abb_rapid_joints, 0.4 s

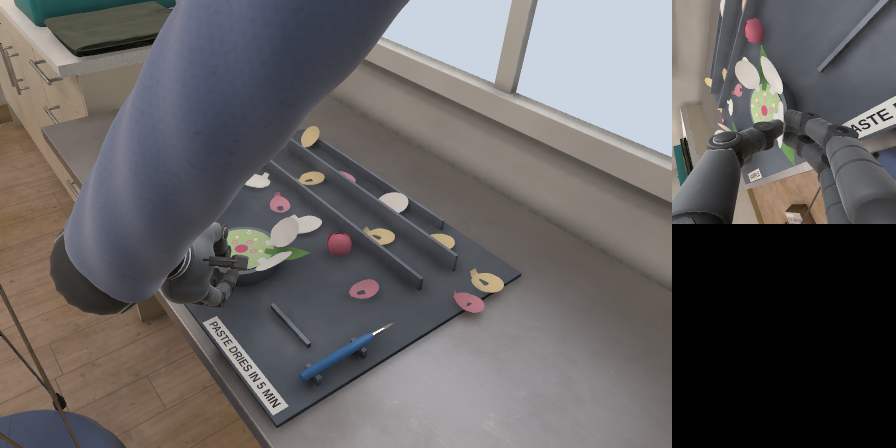R joints 35 83 -127 126 48 -19 -134, 322 -430 74, 67 24 -70, -65 -28 -71, 0, tips 0 -11 177, 15 9 178, -15 8 178. Torso joints 921. Base. Camera -132 -900 634, 69 41 -60, 53 -85 3
MoveAbsJ [35.0,83.0,-126.9,126.3,48.2,-18.8,-134.3], vmax, fine, tool0;
g_MoveTo 0.0;
Set_thumb [0.0,-10.6,176.7];
Set_index [15.2,8.7,178.4];
Set_middle [-15.2,8.1,178.2];
Set_torso [920.7];
Set_base [0.0,0.0,0.0];

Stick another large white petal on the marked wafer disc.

MoveAbsJ [29.7,82.1,-121.8,125.0,48.6,-18.4,-134.5], vmax, fine, tool0;
Set_thumb [0.0,-6.6,174.7];
Set_index [15.2,6.7,177.4];
Set_middle [-15.2,6.2,177.3];
Set_torso [921.8];
